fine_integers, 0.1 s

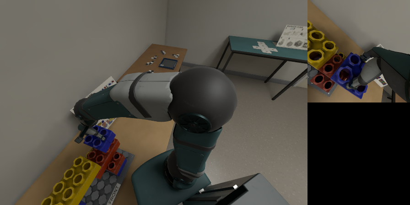R 348 304 329, -17 -16 -97, 70 68 -23, 83, tips 15 -1 125, 21 97 127, 4 97 125. Base. Camera 11 141 856, 60 -27 -75, -41 -91 0
34827,30352,32929,-11779,-27938,3301,8309,1538,-83,12506,2101,9743,12662,389,9709,12519,0,0,0

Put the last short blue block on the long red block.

34638,30824,32961,-11755,-27920,3291,6808,1482,1232,12612,2083,9196,12830,403,8834,12517,26,0,-4
